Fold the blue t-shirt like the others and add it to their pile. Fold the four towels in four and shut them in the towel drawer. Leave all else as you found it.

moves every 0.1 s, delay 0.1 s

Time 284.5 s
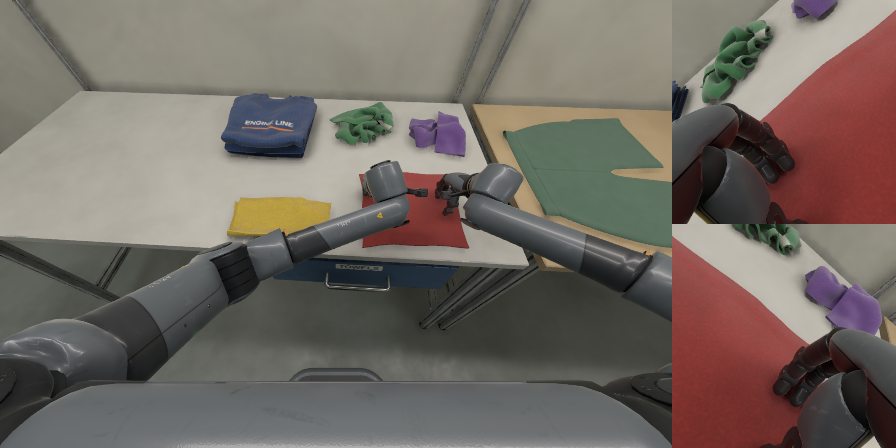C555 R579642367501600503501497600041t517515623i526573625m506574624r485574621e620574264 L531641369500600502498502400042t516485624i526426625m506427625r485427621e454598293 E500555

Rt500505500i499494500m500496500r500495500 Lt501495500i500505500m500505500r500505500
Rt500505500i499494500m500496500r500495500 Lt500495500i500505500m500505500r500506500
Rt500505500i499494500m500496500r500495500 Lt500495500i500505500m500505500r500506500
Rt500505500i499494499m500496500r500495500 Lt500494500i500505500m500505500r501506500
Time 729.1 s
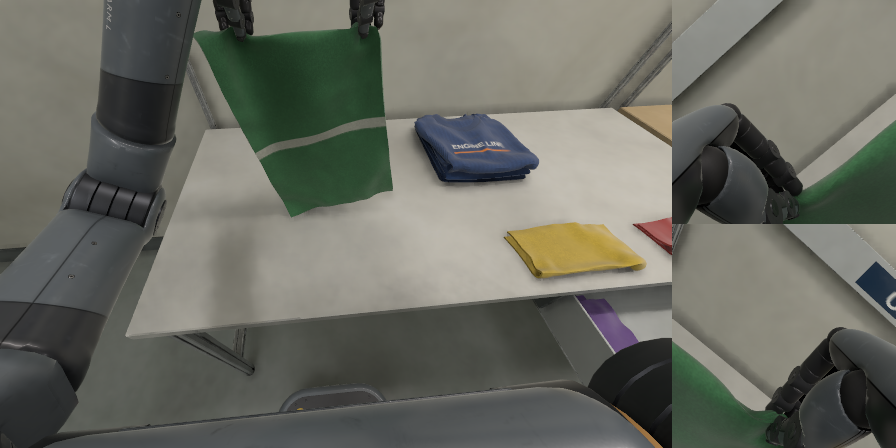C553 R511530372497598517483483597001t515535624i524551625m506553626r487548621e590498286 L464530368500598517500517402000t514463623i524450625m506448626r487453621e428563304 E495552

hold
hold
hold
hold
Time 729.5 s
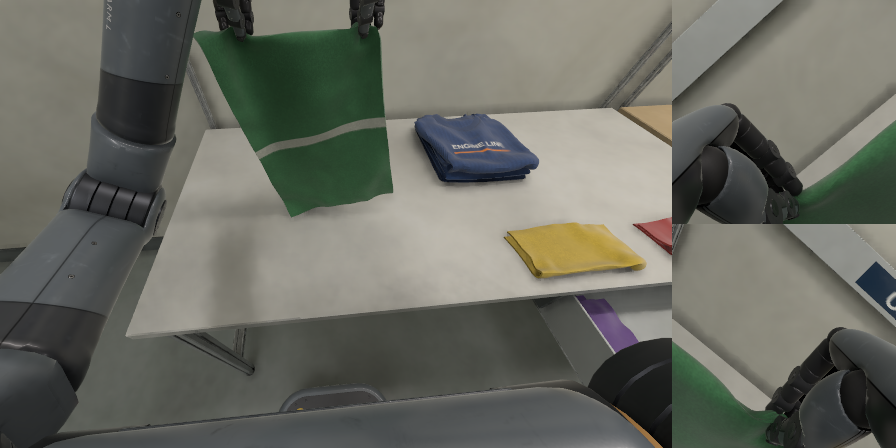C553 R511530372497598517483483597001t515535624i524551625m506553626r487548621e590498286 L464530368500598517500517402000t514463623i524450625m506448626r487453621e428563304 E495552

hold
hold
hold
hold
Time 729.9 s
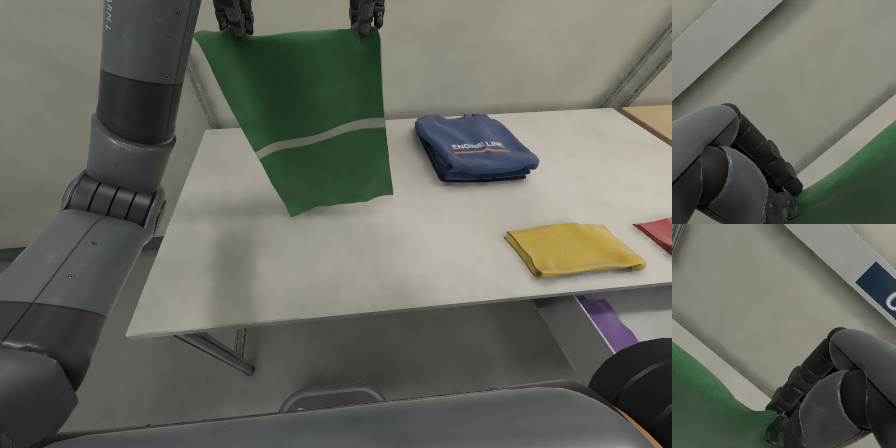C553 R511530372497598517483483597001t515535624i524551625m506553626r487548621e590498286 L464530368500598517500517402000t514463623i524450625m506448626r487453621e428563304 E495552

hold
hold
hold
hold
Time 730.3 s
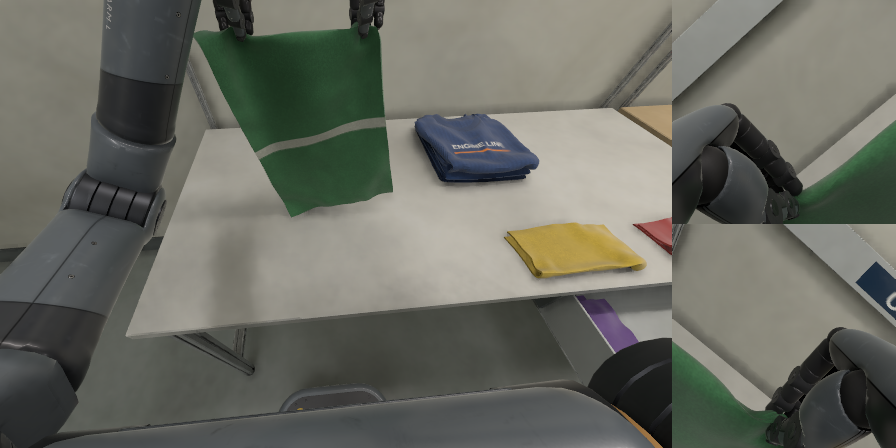C553 R511530372497598517483483597001t515535624i524551625m506553626r487548621e590498286 L464530368500598517500517402000t514463623i524450625m506448626r487453621e428563304 E495552

hold
hold
R499500502500498500500 L499499500500498500500
R497500505501496501500 L498498499501496501500e493496499
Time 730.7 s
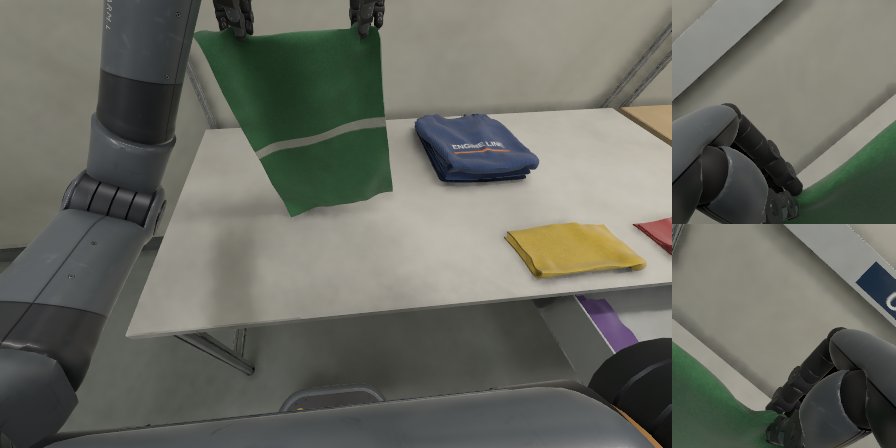C553 R511530372497598517482483597001t515535624i524551625m506553626r487548621e590498286 L464530368500598517501517402000t514463623i524450625m506448626r487453621e428562304 E495552

R495500509501494501500 L496497499501495501500e487492498
R493499512501493502500 L495496500502493502500e486490498
R490500513502492502500 L493496500502492502500e486488498
R489501514502491502500 L492496500502491502500e484485497
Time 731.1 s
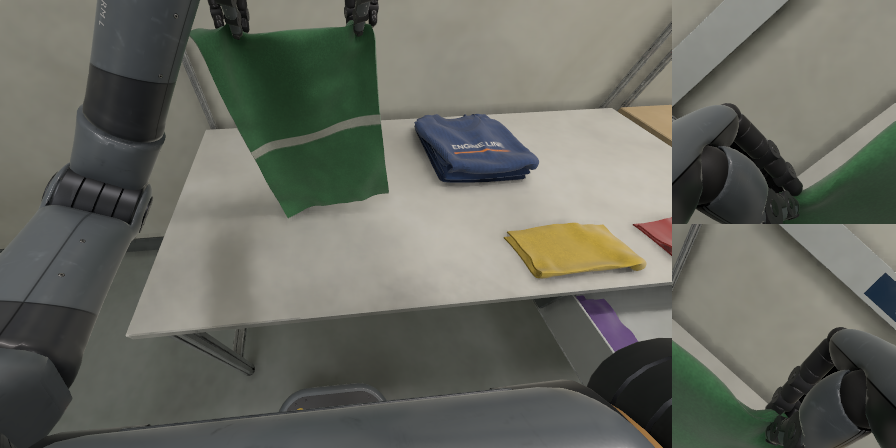C553 R508530377493598518474480594001t515535624i524551625m506553626r487548621e589499289 L462529368496598520509520402000t514463623i524450624m506448626r487453621e423558303 E495552

R489501515502490503500 L492496499502490502500e484485496
R488501515502490503500 L492496499502490501500e483483495
R487501514502490502500 L491496500502490502500e485483495
R486501514502490502500 L491496500502491502500e485482494
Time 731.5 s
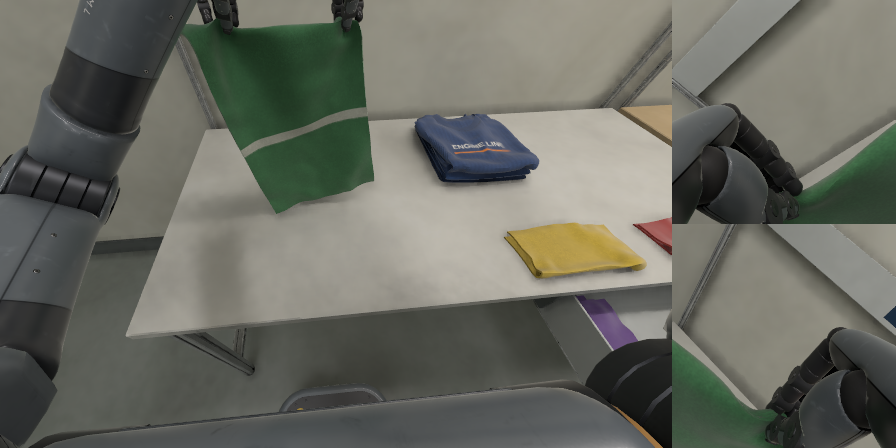C553 R502530383487597519461477589001t516535624i524552625m506553626r487548621e586502293 L458527368490597521523523406000t514463623i524450624m506448626r487453621e416551301 E495552

R486502514502490503500 L490498500502491502500e484482493
R486502514502490503500 L490499500502490502500e486482493
R485501513502490503500 L490499500502490502500e488482493
R484501513501491503500 L490499500502491502500e490481493
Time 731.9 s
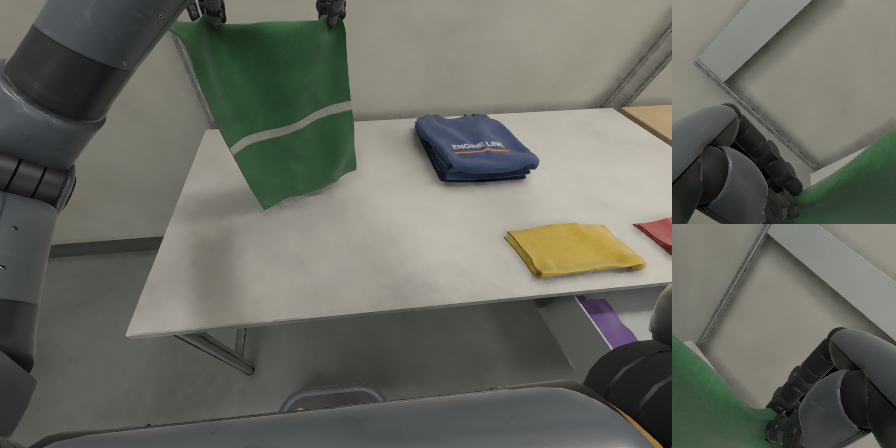C553 R496531389480596520449473582000t516535624i524552625m506552626r487548621e582505298 L454527368484596523536527411000t513463623i524450624m506448626r487453621e410543298 E495552

R483503513501491503500 L489500500501491502500e490481492
R482503513501491503500 L488500500501490502500e491481492
R481504513501491502500 L488499501501490502500e494481493
R481504513501491502500 L488499501501491502500e493483492
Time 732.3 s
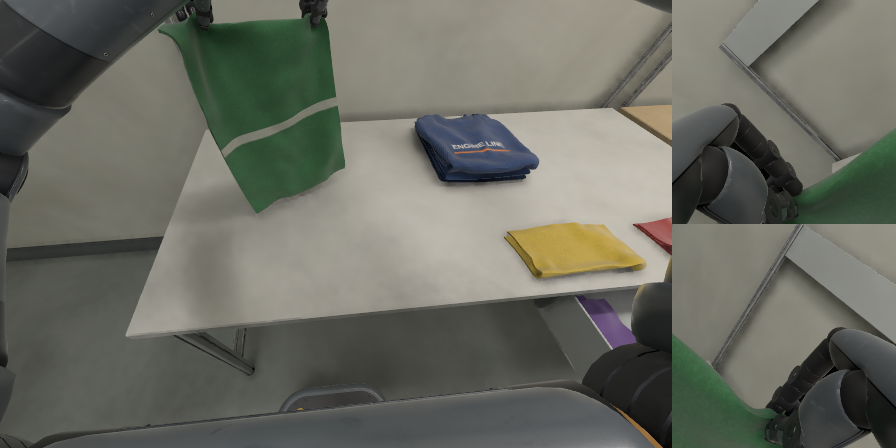C553 R488532395474595517439470574000t517535624i524552625m506552626r487548621e574510305 L450526368477595522548530417000t513463623i524450624m506448626r487453621e406535295 E495552

R480504513501490503500 L488500501502491502500e494483492
R479504513501490503500 L487500501502491502500e495483492
R477506513501491502500 L486500501501491502500e497483493
R477506513501491502500 L486501501501491502500e498484493
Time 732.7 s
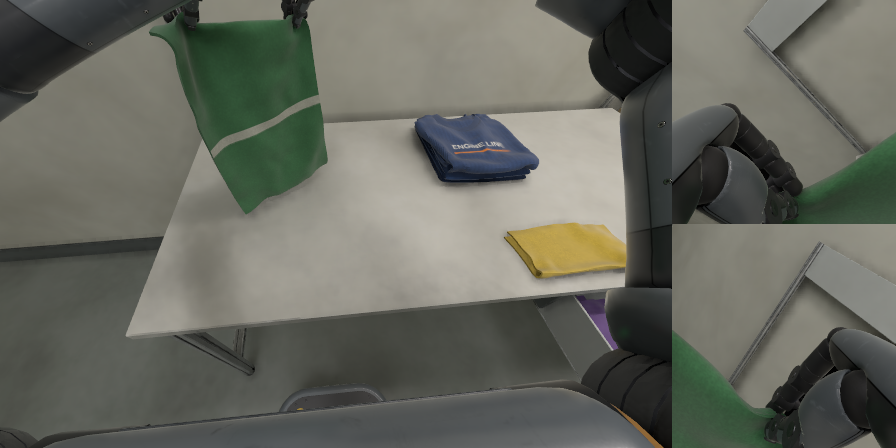C553 R478534400468594514430467564000t517536624i524552626m506552626r487548621e563516311 L444527369471594520557534425000t513463623i524450624m506448626r487453621e404527292 E495552

R478506511501492502500 L487501501501491502500e499486494
R481505509501493502500 L488501502501492502500e501488496
R485504508501494502500 L491500501501494502500e500491496
R489504505501496502500i498471485 L494500500500496502500e500494497
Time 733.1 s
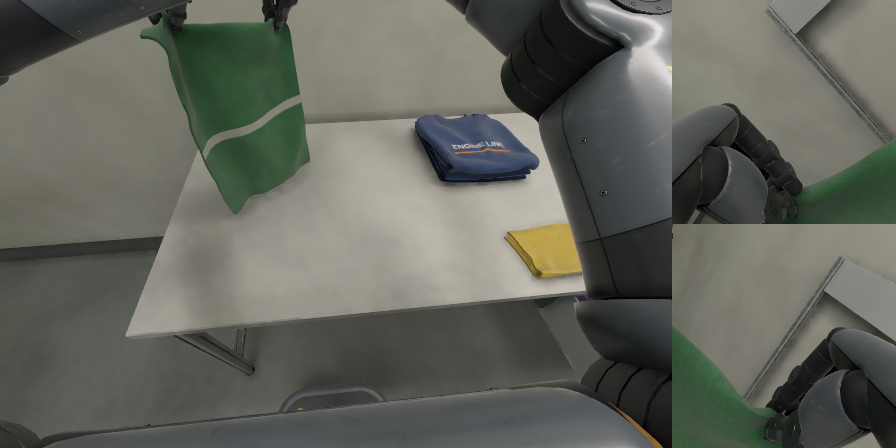C553 R468536405464592511424464554000t518536624i524553626m506552626r487548621e547522313 L439527370466592518565537434000t513463623i524450624m506448627r487453621e404522290 E495552

R495502502
R500500501 L500499499500500500500
L501499499
hold
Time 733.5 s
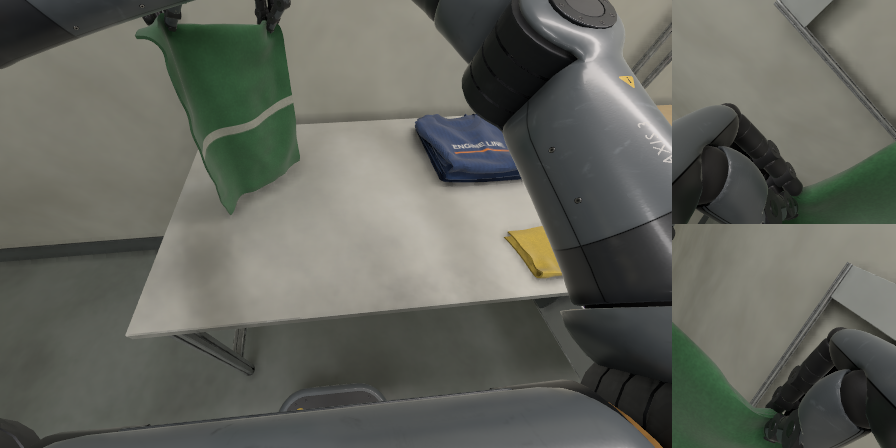C553 R466537406462592511424462552000t518536624i524553626m506552626r487548621e544523313 L437527370465592517567537436000t513463623i524450624m506448627r487453621e404521289 E495552

hold
hold
hold
hold
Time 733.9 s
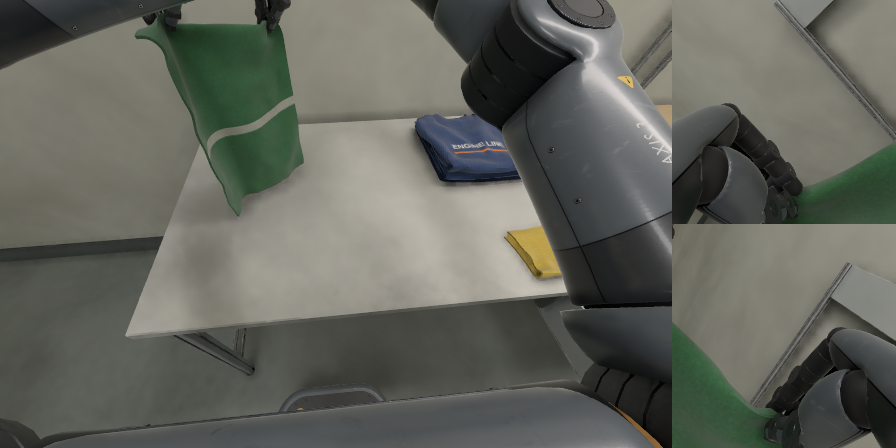C553 R466537406462592511424462552000t518536624i524553626m506552626r487548621e544523313 L437527370465592517567537435000t513463623i524450624m506448627r487453621e404521289 E495552

hold
hold
hold
hold
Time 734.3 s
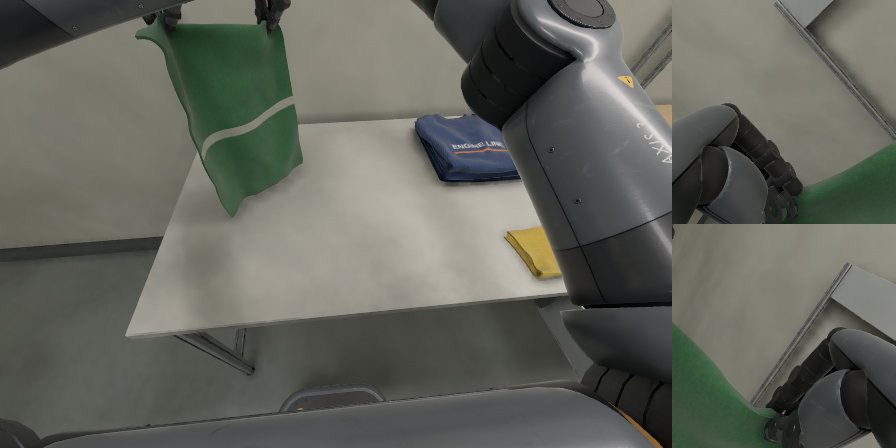C553 R466537406462592511424462552000t518536624i524553626m506552626r487548621e544523313 L437527370465592517567537435000t513463623i524450624m506448627r487453621e404521289 E495552

hold
hold
hold
hold
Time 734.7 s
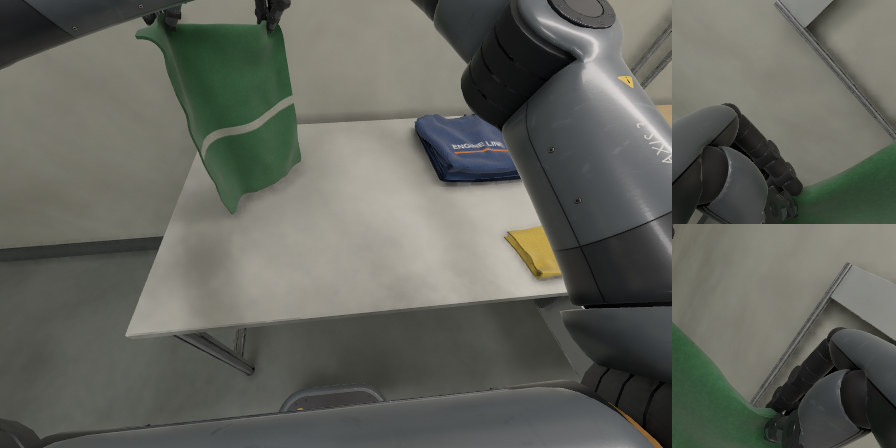C553 R466537406462592511424462552000t518536624i524553626m506552626r487548621e544523313 L437527370465592517567537435000t513463623i524450624m506448627r487453621e404521289 E495552

hold
hold
hold
hold
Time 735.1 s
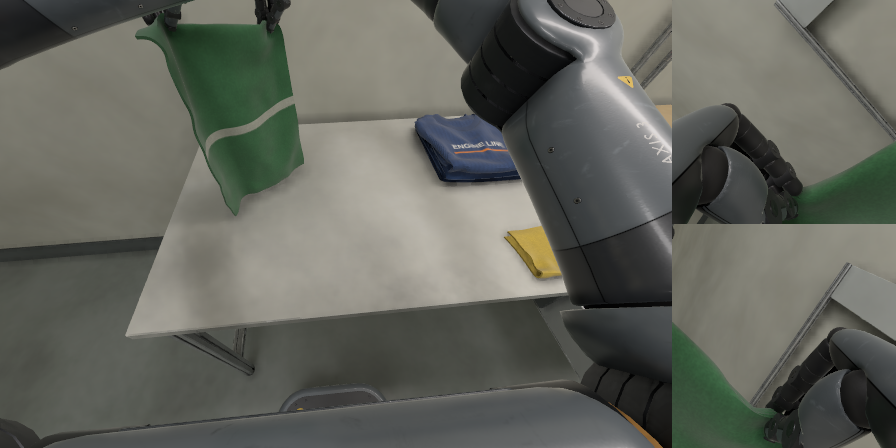C553 R466537406462592511424462552000t518536624i524553626m506552626r487548621e544523313 L437527370465592517567537435000t513463623i524450624m506448627r487453621e404521289 E495552

hold
hold
hold
hold
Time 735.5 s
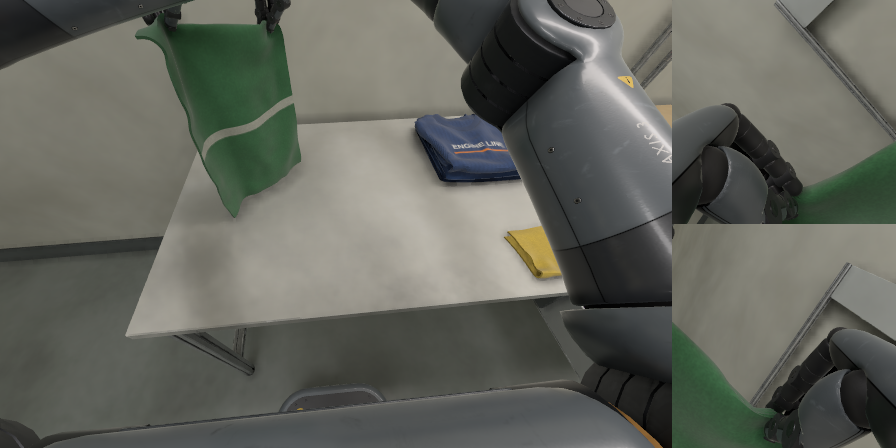C553 R466537406462592511424462552000t518536624i524553626m506552626r487548621e544523313 L437527370465592517567537435000t513463623i524450624m506448627r487453621e404521289 E495552

hold
hold
hold
hold
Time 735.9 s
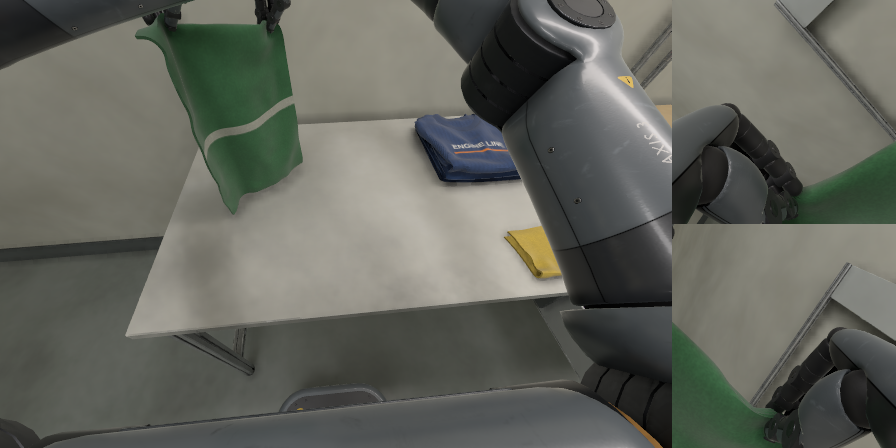C553 R466537406462592511424462552000t518536624i524553626m506552626r487548621e544523313 L437527370465592517567537435000t513463623i524450624m506448627r487453621e404521289 E495552

hold
L500499499499501500500
L500499499498503499500e497495496
L500499500497505498500
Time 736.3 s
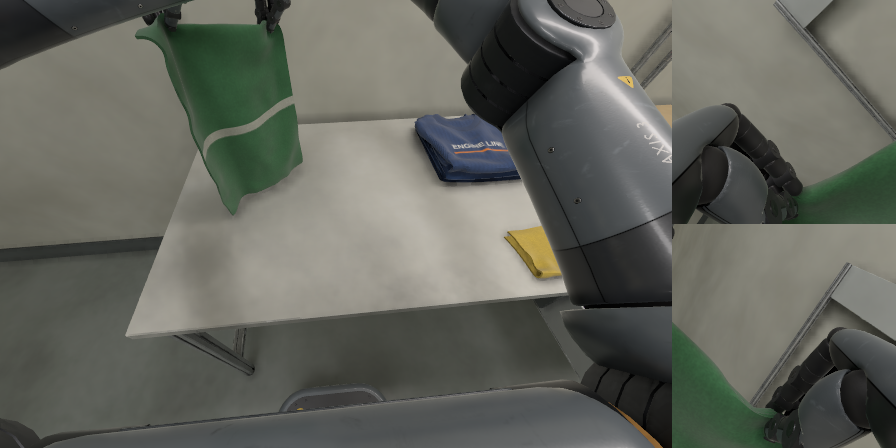C553 R466537406462592511424462552000t518536624i524553626m506552626r487548621e545523313 L437527370465592517566537434000t513463623i524450624m506448627r487453621e403520289 E495552

L500499500496507497500e495494493
L500500500495508497500
L501499500495509497500
L501500500495509496500
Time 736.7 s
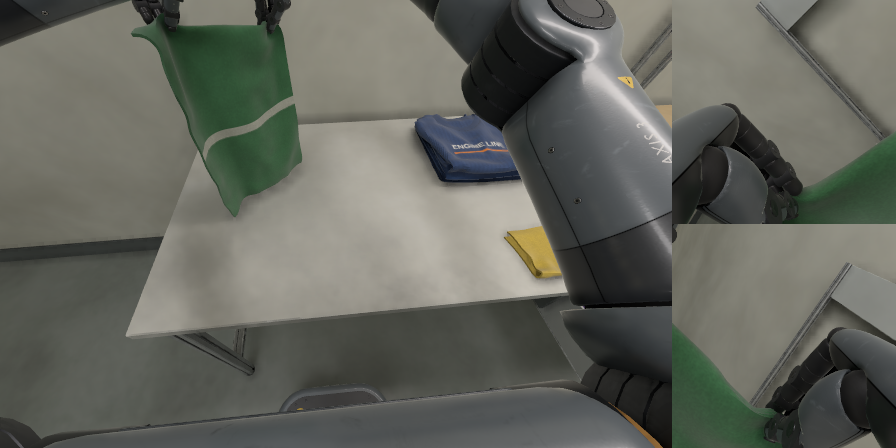C553 R466537406462592511424462552000t518536624i524553626m506552626r487548621e545523314 L437527371471595514560530426000t513463623i524450624m506448626r487453621e401519286 E495552

L500500500495509496500
L500499500495509497500
L500499500495509497500
L500499500496508497500
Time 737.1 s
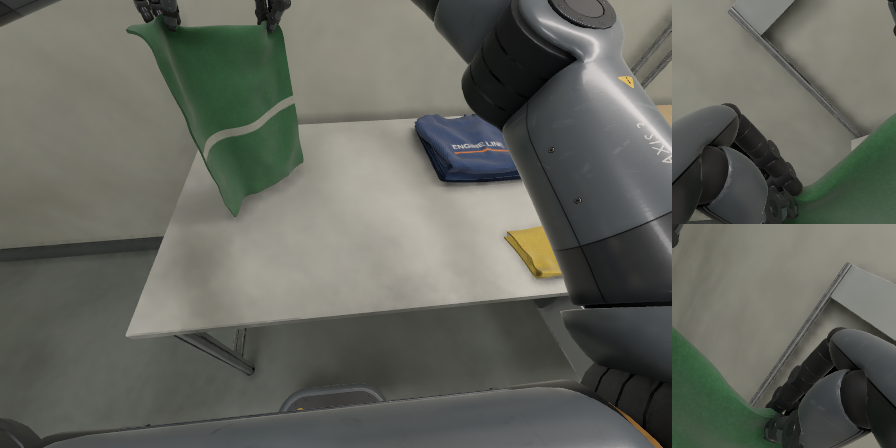C553 R466537406462592511424462552000t518536624i524553626m506552626r487548621e545523313 L437527371477597511552521417000t513463623i524450624m506448626r487453621e399520285 E495552

L501499501496508497500
L501499500497506497500
L500500500498504498500
hold
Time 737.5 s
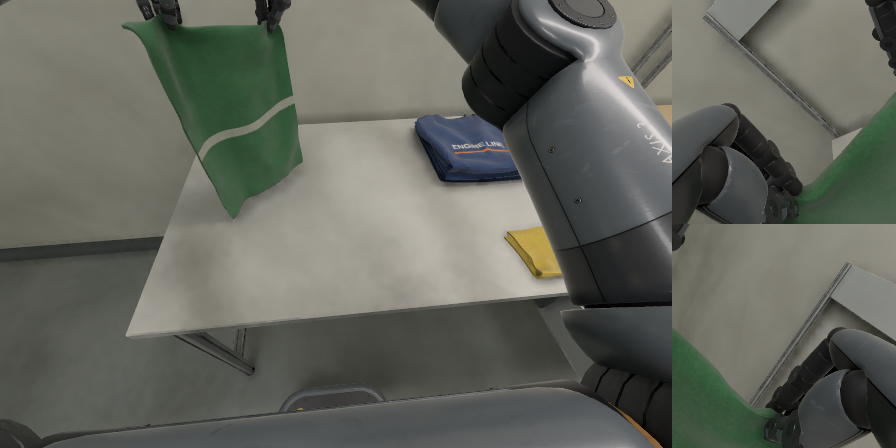C553 R466537406462592511424462552000t518536624i524553626m506552626r487548621e545523313 L438527371482598508545515412000t513463623i524450624m506448626r487453621e398520284 E495552

hold
L501499499500501500500
hold
hold
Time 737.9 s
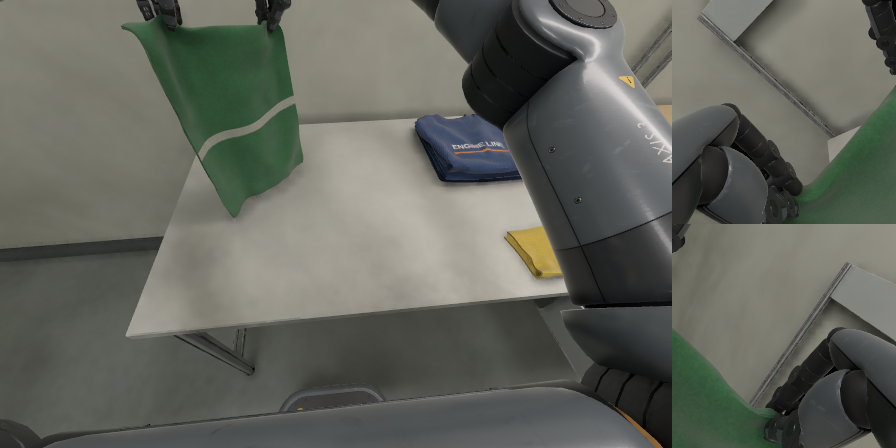C553 R466537406462592511424462552000t518536624i524553626m506552626r487548621e545523313 L438527371483598507543514411000t513463623i524450624m506448626r487453621e398520284 E495552

hold
hold
hold
hold
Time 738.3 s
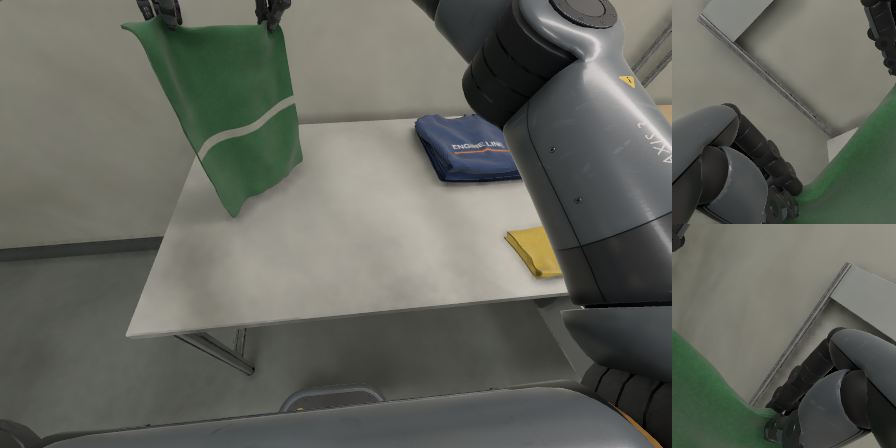C553 R466537406462592511424462552000t518536624i524553626m506552626r487548621e545523313 L438527371483598507543514411000t513463623i524450624m506448626r487453621e398520284 E495552

hold
hold
hold
hold
R502501498 L502501498
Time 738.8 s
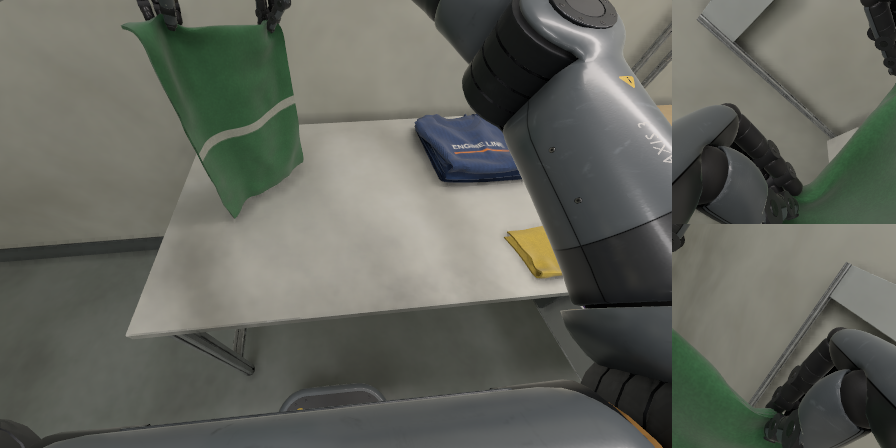C553 R466537406462592511424462552000t518536624i524553626m506552626r487548621e545523313 L438527371483598507543514411000t513463623i524450624m506448626r487453621e398520284 E495552

R505503495500499499500 L505504495499500500500
R508506493 L508506492
R511507491 L511506490
R513509489 L513507488e499498498
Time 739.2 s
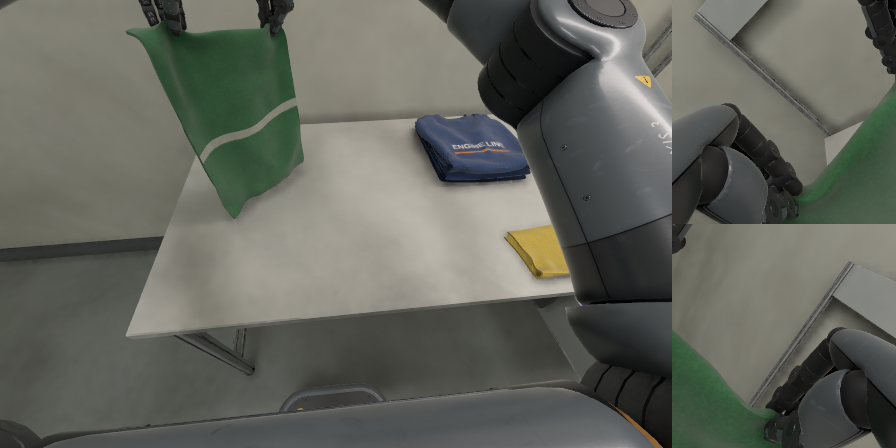C553 R469538403463592511423463552000t518536624i524553626m506552626r487548621e554523314 L440530369483598507543514411000t513463623i524450624m506448626r487453621e398521284 E495552

R514509488500499500500 L514508488
R514508487 L514508487
R514508487500499500500 L514508487500500501500
R514508488 L515507487
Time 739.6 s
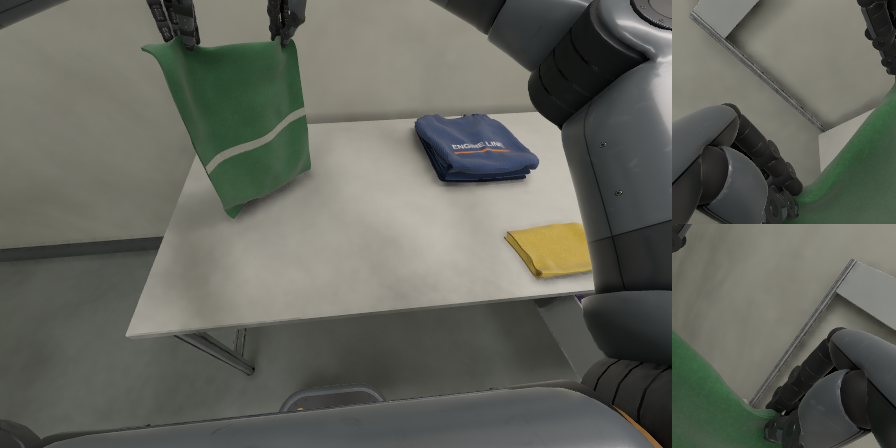C553 R474542398463592511423463552000t518536624i524553626m506552626r487548621e567523313 L446533363483598507543514411000t513463623i524450624m506448626r487453621e397521283 E495552

R515508489500499500500 L516507487500500500500
R515508488e521499494 L515507487500499500500e502494499
R515508488499499500500e520498493 L515508488e502489496
R515507488 L515507487e502487495
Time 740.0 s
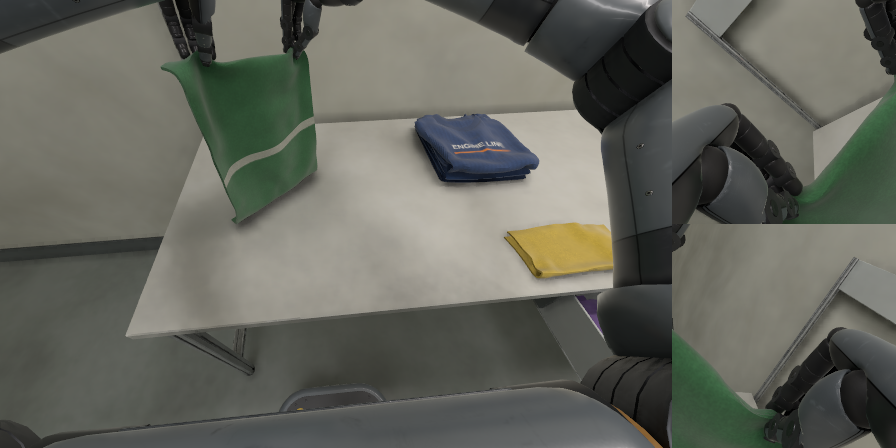C553 R481546393463592510422463551000t518536624i524553626m506552626r487548621e576523310 L453536358482598508544515411000t513463623i524450624m506448626r487453621e398518283 E495552

R515507488500499499500 L515507487500500500500e503488496
R515508488500499499500 L514507487e503492498
R514508488499499499500 L514508488e504492499
R514508489499499499500 L515508488e505490499
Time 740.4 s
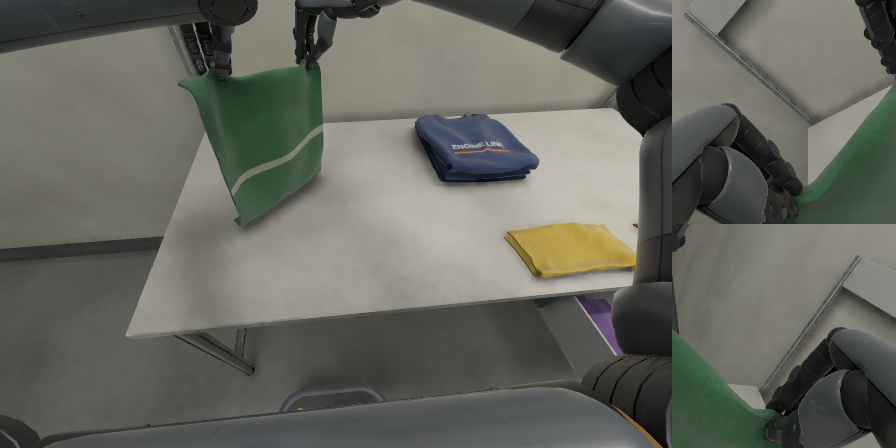C553 R487549388463593510422464551000t518536624i524553626m506552626r487548621e584523307 L459540353482598508544516412000t513463623i524450624m506448626r487453621e400514282 E495552

R515508489499499499500 L515507487500499500500e506492500
R515509488 L515508487e506492500
R515508488500499499500 L514508488e506490498
R514509489 L514508488e506491499
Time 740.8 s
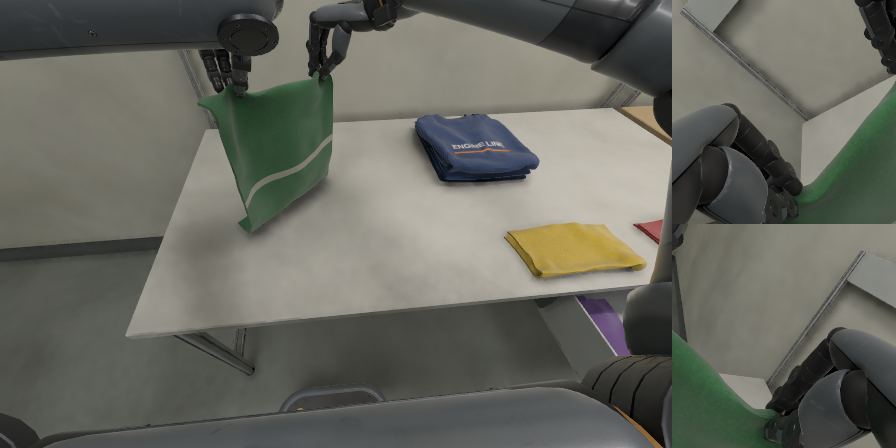C553 R493553383464593508421465550000t518536624i524553626m506552626r487548621e591523303 L466544347481598508545516412000t513463623i524450624m506448626r487453621e403510282 E495552

R514510489499499499500 L514509487e507491500
R514510489499499498500 L514510488e508489499
R514510489499500498500 L514510489e508492501
R514511489499500498500 L513510488500499499500e508496503
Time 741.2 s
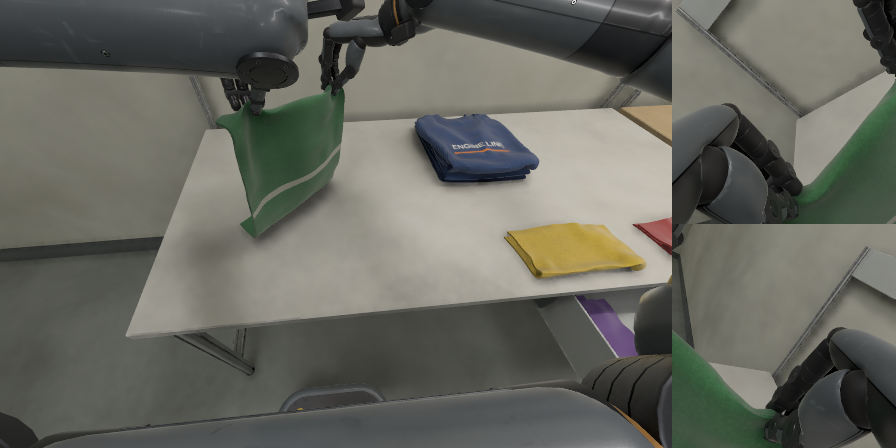C553 R499557378466594507420467550000t518536624i524553626m506552626r487548621e597524299 L472548342481598508545516412000t513463623i524450624m506448626r487453621e406506282 E495552

R514511489 L513510488e509494502
R513511489499499499500 L513511489e511490500
R513511490499499498500 L513511489e511492501
R513511491 L513510489
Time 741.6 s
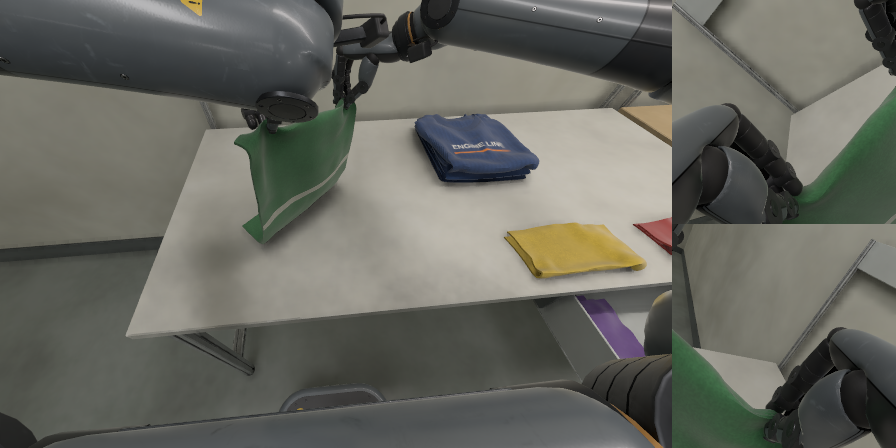C553 R505562374467594506419469550000t518536624i524553626m506552626r487548621e602525294 L478553337482598508546516412000t513463623i524450624m506448626r487453621e411503283 E495552

R511510492499500499500 L511510490499500500500
R508508493499500499500 L508508493
R506506496 L505505495
R503503498
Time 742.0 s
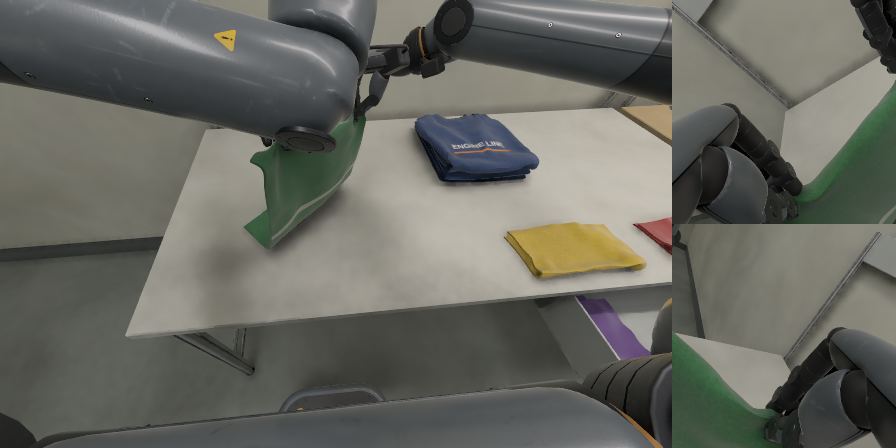C553 R510566370469595505419471551000t518536624i524553626m506552626r487548621e605525291 L482557334482598508546515412000t513463623i524450624m506448626r487453621e413503285 E495552

hold
hold
hold
hold
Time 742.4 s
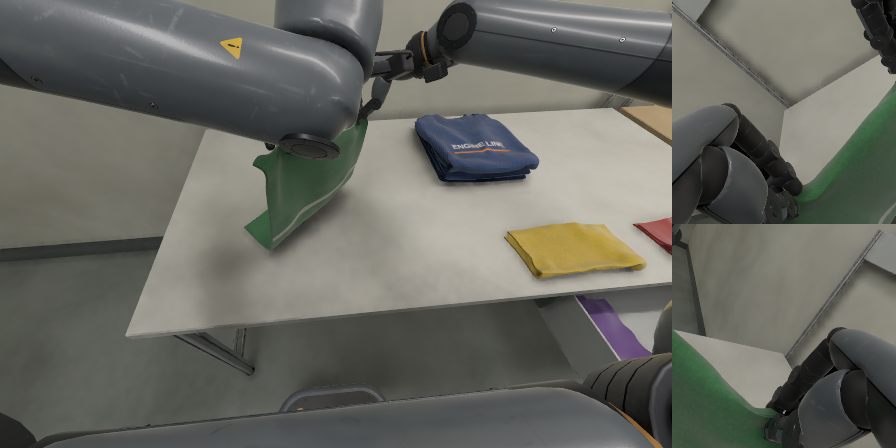C553 R510566370469595505419471551000t518536624i524553626m506552626r487548621e606525291 L483557333482598508546515412000t513463623i524450624m506448626r487453621e414503285 E495552

hold
hold
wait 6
R502502498500499499500 L502502498e503496499
R504505496 L505505496500500500500e506493498
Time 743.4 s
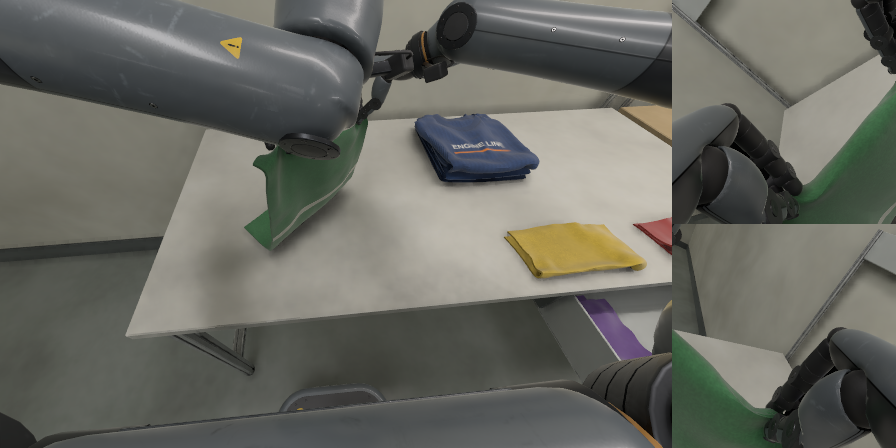C553 R510567369469595505418471550000t518536624i524553626m506552626r487548621e606526291 L483558333482598507546515412000t513463623i524450624m506448626r487453621e414503285 E495552

R507508494499500499500 L508507494e510491498
R509510492499500499500 L510510493e511494501
R510513490499500498500 L512512492500500500500
R510514490 L512513492
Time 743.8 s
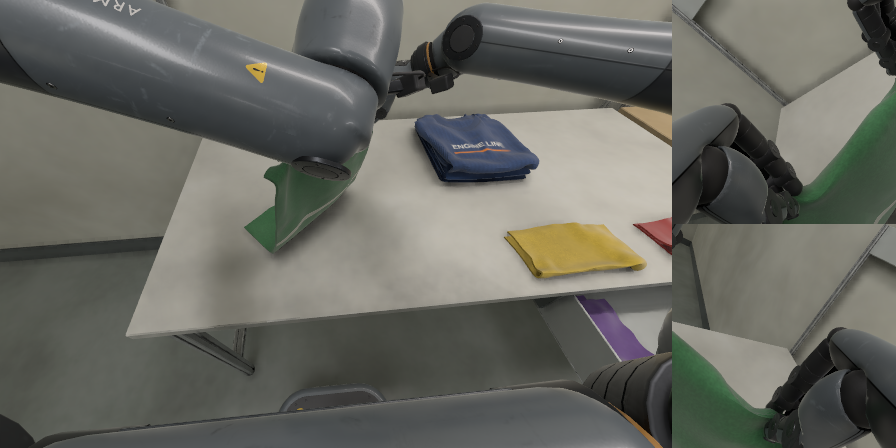C553 R514571366471596504418473551000t518536624i524553626m506552626r487548621e608526288 L487562330482598508546515413000t513463623i524450624m506448626r487453621e419500286 E495552

R510515490499499498500 L512515492
R511515490499499498500 L512516491500499500500
R511516490499499498500 L512515491
R511516490498500498500 L513515491500500499500
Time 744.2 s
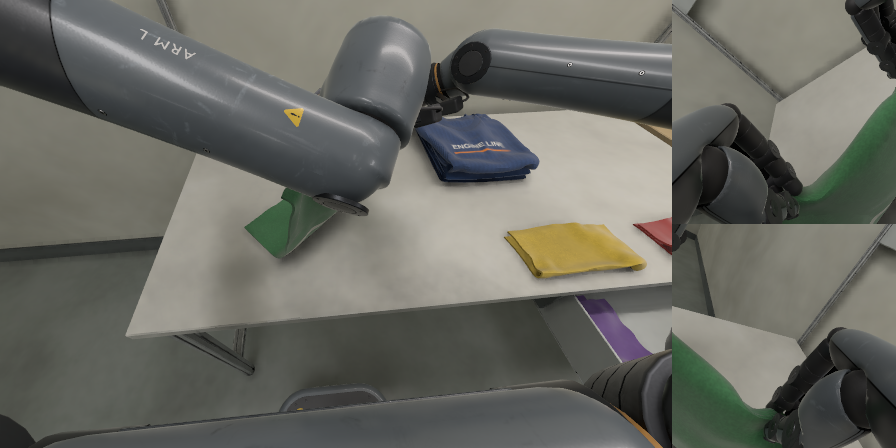C553 R519578362473596502417476550000t518535624i524553626m506552626r487548621e611527284 L492569326482598507547516413000t513463623i524450624m506448626r487453621e425501289 E495552

R511516490498500498500 L513516490
R512515490498500497500 L512516490499500499500
R511516490498499497500 L512516490498500499500
R510517492499500497500 L511517492
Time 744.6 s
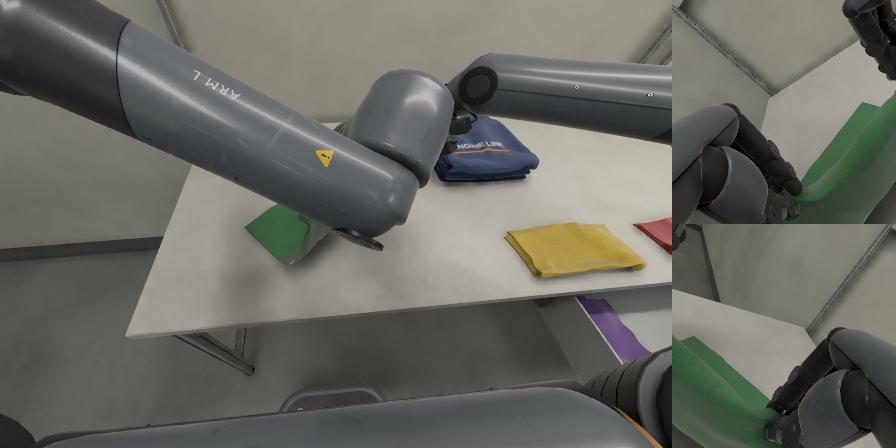C553 R524585357477597499416480551000t518535624i524552626m506552626r487548621e614528281 L498576322483598506547514413000t513463623i524450624m506448626r487453621e430504293 E495552

R507518494498500497500 L507518494498500499500e510504505
R504519497497500497500 L503519497497501499500
R500521500497502495500e495500508 L498520501496501498500
R497522502496503493500e492498512 L494522505495501497500
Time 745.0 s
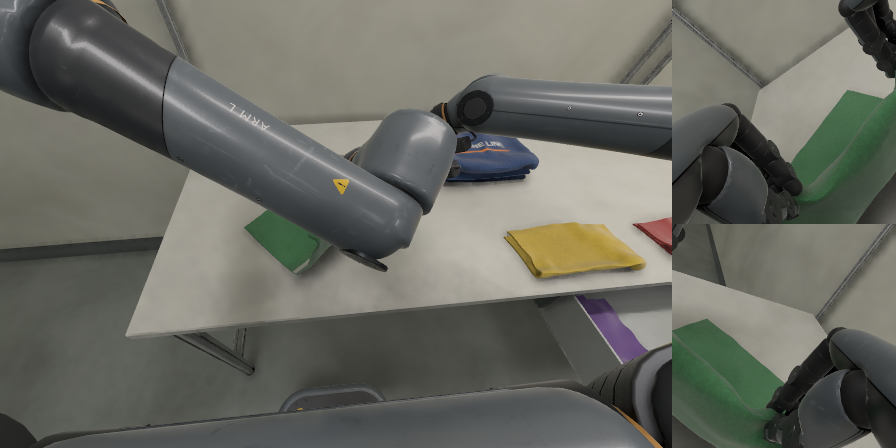C553 R526594356482598496416487553000t518535624i524552626m506552626r487548621e613529282 L500584321485599502547509412000t513463623i524450624m506448626r487453621e432507296 E495552

R495518503495503493500 L491518507495501497500
R495513504496503493500 L491513507495501497500
R493508505497503494500 L490509508495501497500
R491505506497503495500 L488507510496501497500
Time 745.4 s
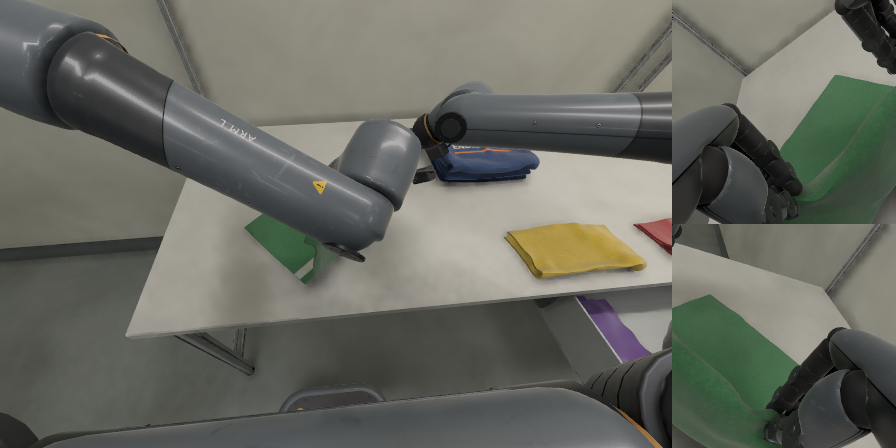C553 R524600357492599490418499557000t517535624i524552625m506552626r487548621e609529288 L496591324489599495546500411000t513463623i524450624m506448626r487453621e427511296 E495552

R488504509497502495500 L484505512496501497500
R486503511497502495500 L482504514496501498500e478510497
R484502512497503496500 L482503515496501498500e478510496
R485502511498502496500 L483502513496501498500
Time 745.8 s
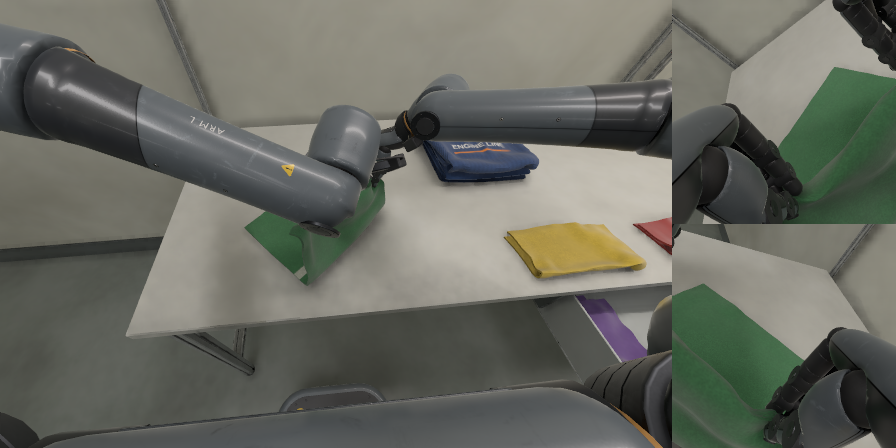C553 R519602361498599486421507560000t517535624i524552625m506552626r487548621e603530296 L489593329492599489544493411000t513463623i524450624m506448626r487453621e418515295 E495552

R488501509499502497500t506543476 L486501511497501498500
R491499507499501498500 L490500508
hold
hold
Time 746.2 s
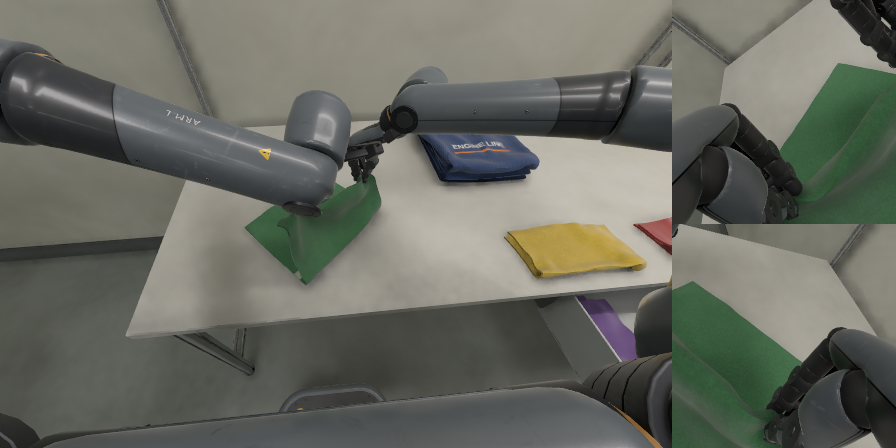C553 R515602365501599484422511561000t517535624i524552625m506552626r487548621e598530300 L485593333494599486543490410000t513463623i524450624m506448626r487453621e413516293 E495552

R501500500
hold
hold
L499500500
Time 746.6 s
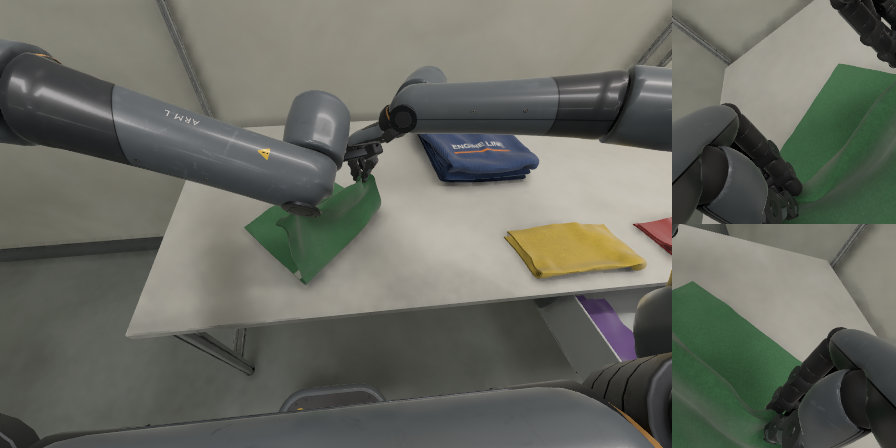C553 R515602365501599484422511561000t517535624i524552625m506552626r487548621e598530300 L485593333494599486543490410000t513463623i524450624m506448626r487453621e413516293 E495552

hold
L499499500
hold
hold
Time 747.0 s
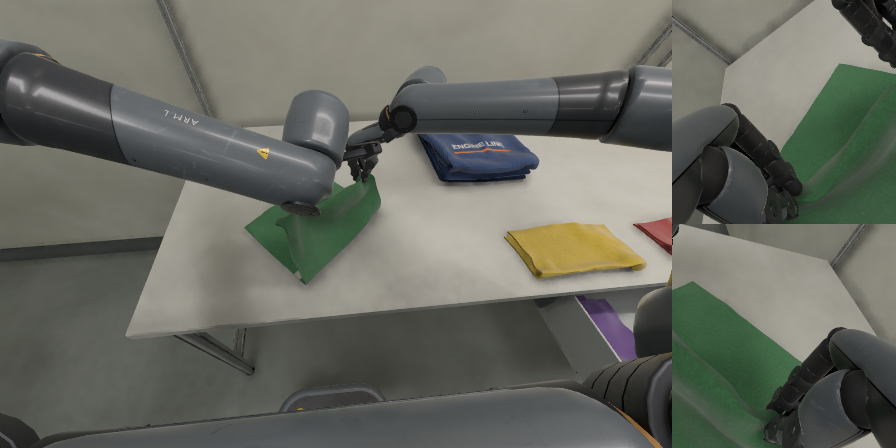C553 R515602365501599484422511561000t517535624i524552625m506552626r487548621e598530300 L485593333494599486543490410000t513463623i524450624m506448626r487453621e413516293 E495552

hold
hold
R498501502500501499500 L498502502499501500500
R496502504 L496503504499501499500
R494504507500501499500 L493505507
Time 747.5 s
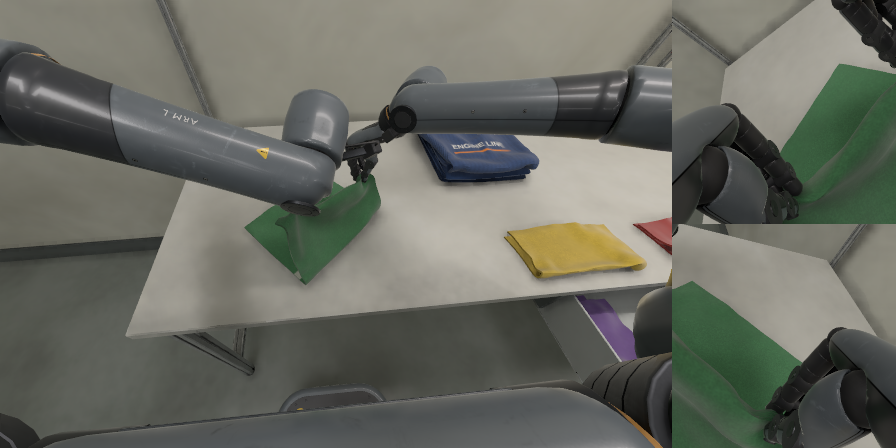C553 R514602365502599484422511562000t517535624i524552625m506552626r487548621e597530301 L484593334494599485543489410000t513463623i524450624m506448626r487453621e412516293 E495552

R492506508499501498500 L490507509499500499500
R491507510499502498500 L489508511499501498500
R490507511500502498500 L488509512499501498500
R491507510500502498500 L488510512499501498500
